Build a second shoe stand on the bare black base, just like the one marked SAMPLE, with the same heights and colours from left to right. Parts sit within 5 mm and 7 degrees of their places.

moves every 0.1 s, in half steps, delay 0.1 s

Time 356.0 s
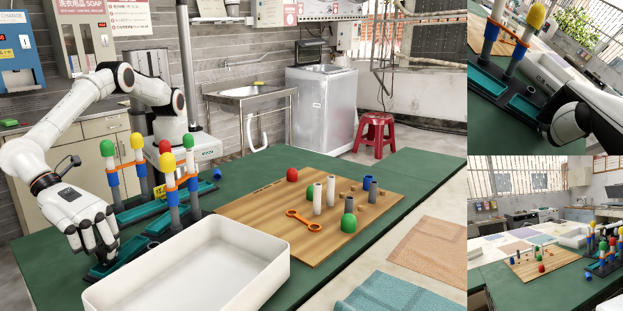C520 R418619415516599496587484453002t521554676i533577678m508577677r486561580l469559572e405529523

Rt500494500i500507500m500506500r500499502l500499502
Rt501487500i500513500m500512501r500500505
R500492503t501484500i500516500m501516501r500499506l501497507
R502464504t500484500i500516500m501516500r500499504l501498505
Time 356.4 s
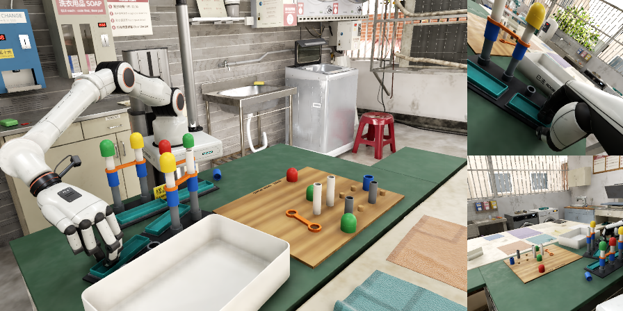C520 R418619415516599496587484453027t521542676i533590678m508590678r486561584l469557576e405528523

R503432503i500511500m501511500r500496506l502497505
R510406504r500497505l501498504
R519398506r500498505
R532396510r500500503l500500502
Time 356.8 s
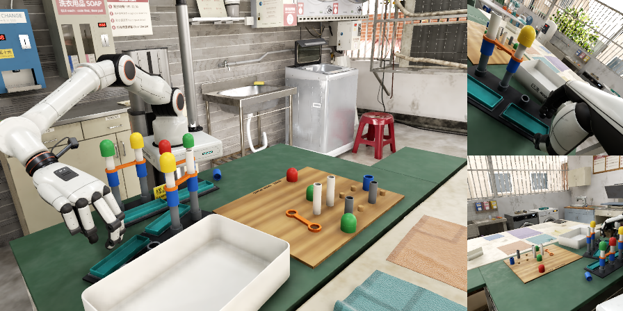C520 R420601415516599496587484453048t521532676i533601678m509601678r486557591l470554582e407521526

R542400514501502501500r500500503l500501502
R557408517
R566416520500502500500l501501502
R576428521500502500500
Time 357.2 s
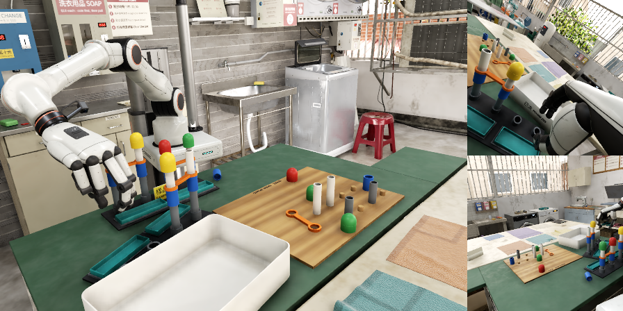C520 R431582418515599496586485452048t521531676i533601678m509601678r486557594l470555584e413509532

R585432523501504501500
R592444524501504501500
R596450526499504501500
R596460526499504501500
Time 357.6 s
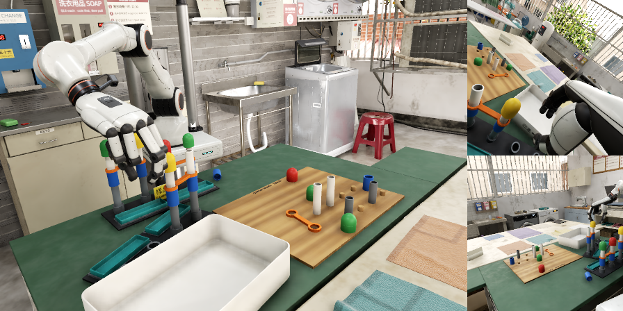C520 R451569422513599496585486449048t521531676i533601678m509601678r486557594l470555585e422500540

R599466526501506501500
R603472527501506501500
R603476527499506501500
R602480528499506501500
